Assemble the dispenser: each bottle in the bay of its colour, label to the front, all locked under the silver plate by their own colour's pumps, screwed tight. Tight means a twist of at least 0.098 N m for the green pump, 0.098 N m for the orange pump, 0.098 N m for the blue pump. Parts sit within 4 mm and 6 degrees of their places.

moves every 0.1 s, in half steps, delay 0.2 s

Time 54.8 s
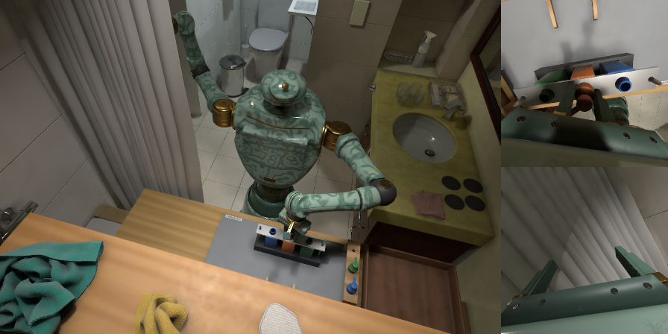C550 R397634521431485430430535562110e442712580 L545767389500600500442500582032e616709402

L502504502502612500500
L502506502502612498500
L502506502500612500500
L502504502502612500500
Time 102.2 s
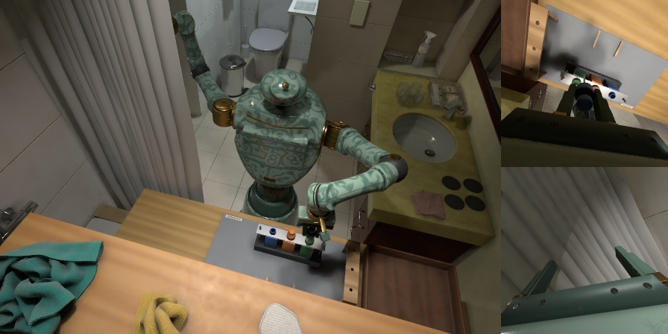C550 R397634520431485430430535562110e442712580 L549733378502600499400502502032e615687407

L417512566502466502500
L427518560502470500500
L438522549500476500500
L461522532500484502500
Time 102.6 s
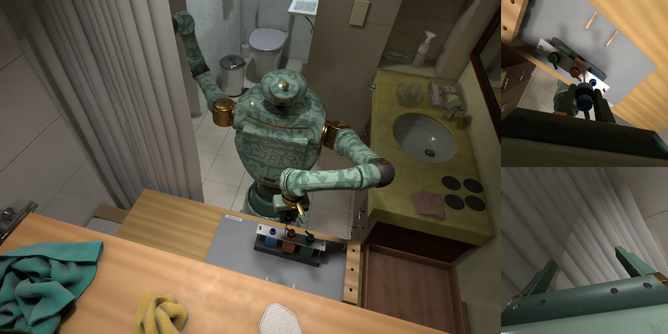C550 R397634520430485430430535562110e442712580 L534735390501600500402501482032e604688404

L483518515500492502500
L494512504
L498508502
hold
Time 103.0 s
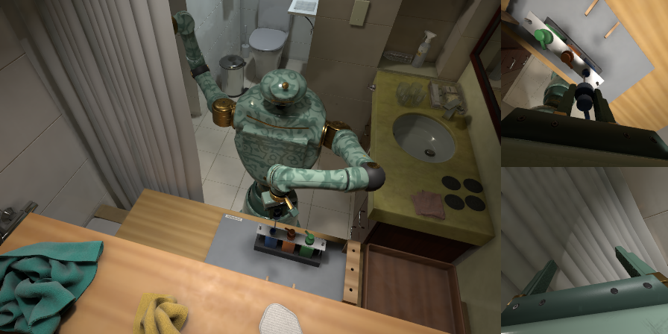C550 R398634520431485430430535562110e442712580 L529739394501600500403501475032e600691402

hold
hold
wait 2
L498510500500496500500
L498524498500492500500
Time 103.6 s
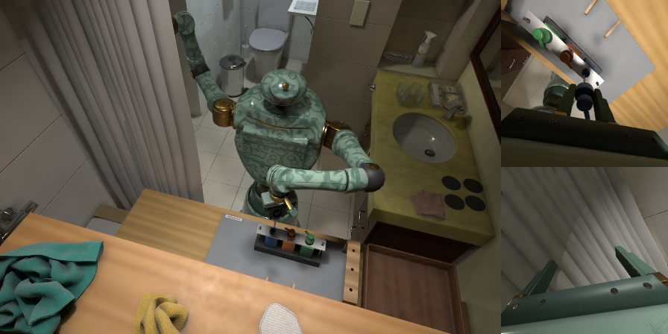C550 R398634520431485430430535562110e442712580 L529740394501600500403501475032e600691402

L498546498500482502500
L498564498500470502500
L500574498500454502500
L500572500500446500500
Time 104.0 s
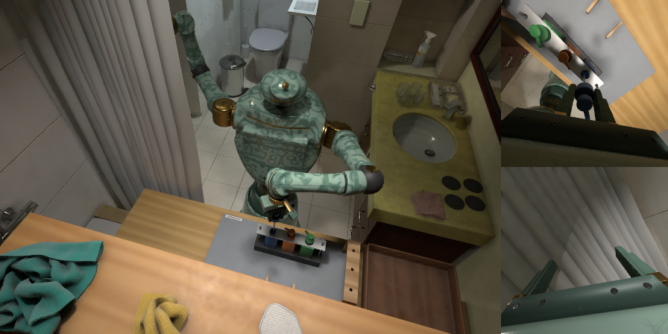C550 R397634520431485430430535562110e442712580 L528747394500600500406500466032e600697401

L500560500500450500500
L500546502500462500500
L500534502500478502500
L500526502
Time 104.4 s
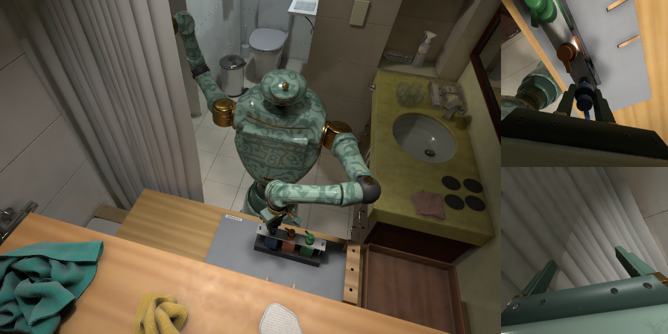C550 R397634520431485430430535562110e442712580 L528761393500600500423500436032e600706399

L500520500500498500500
L500518500500502500500
L500510500500520500500
L500502500500542500500
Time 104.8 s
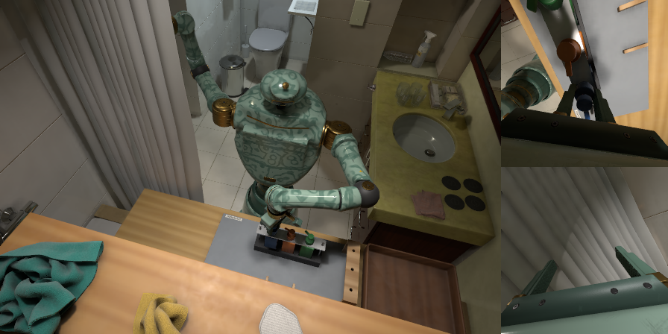C550 R398634520431485430430535562110e442712580 L528766394500600500428500431032e600710398

L500502500500572500500
L502502500500596500500
L502502500500612500500
L502502500500616500500
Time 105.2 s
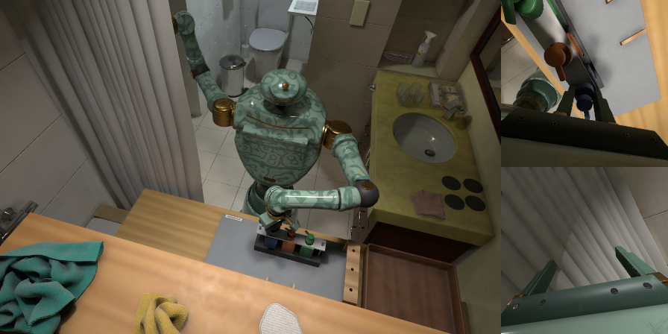C550 R398634521431485430430535562110e442712580 L528767394500600500408500462032e600707399

L502502500500616500500
L502502500500616500500
L502502500498616500500
L502502500498616500500
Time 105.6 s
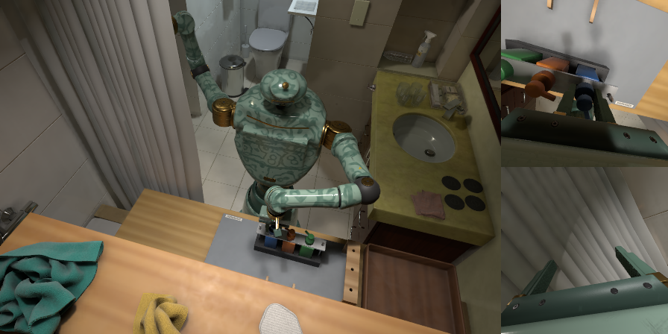C550 R397634521431485430430535562110e442712580 L528767394500600500413500550032e600703399

L502502500500614500500
L502502498500614500500
L502502500498616500500
L502502500498616500500
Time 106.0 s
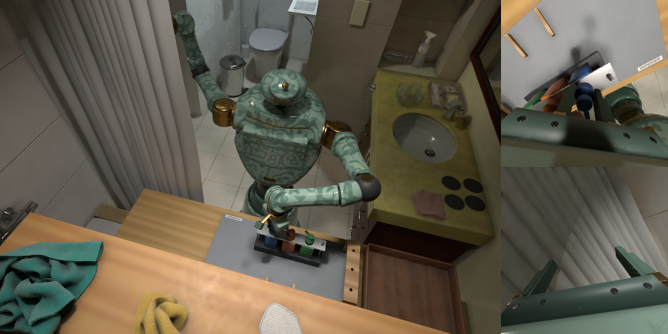C550 R397634521431485430430535562110e442712580 L528767394500600500478500597032e599700400

L500502498500616500500
L500502498500616500500
L502502500498616500500
L502502500498616502500
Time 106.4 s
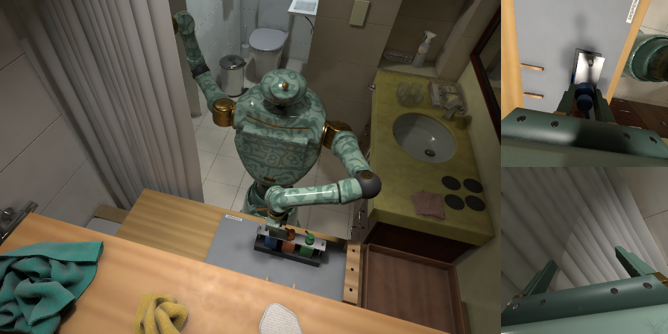C550 R398634521431485430430535562110e442712580 L528767394500600500548500588032e598697400

L500502500500614500500
L500502498500614500500
L500502500500616500500
L500502500500616502500
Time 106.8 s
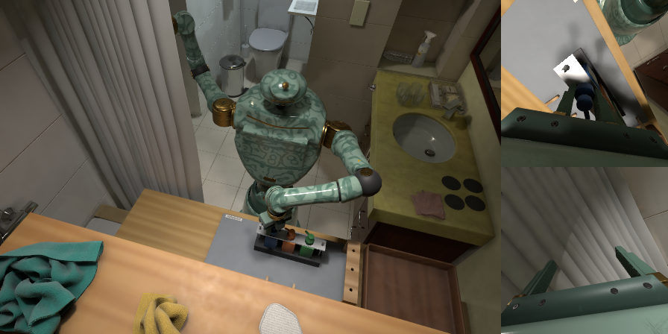C550 R398634521431485430430535562110e442712580 L528767394500600500597500525032e597695401

L500502500500612502500
L500502500500602502500
L500502500500578500500
L500502500500554500514
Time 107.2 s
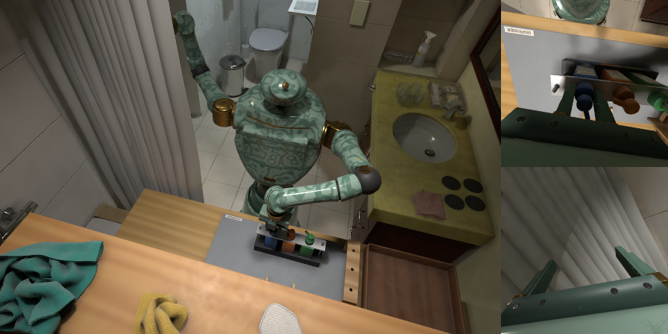C550 R398634521431485430430535562110e442712580 L528767394500600500580500441032e597693401

L500502500500528500500
hold
L500498500500502502500
hold
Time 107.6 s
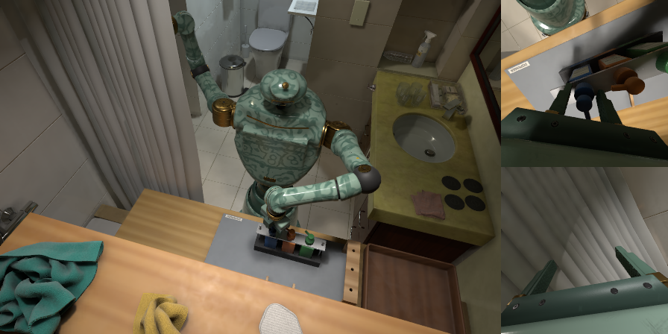C550 R397634520431485430430535562110e442712580 L528768394500600500563500422046e597692402

hold
hold
L500484500500480500500
L500468502502456500500
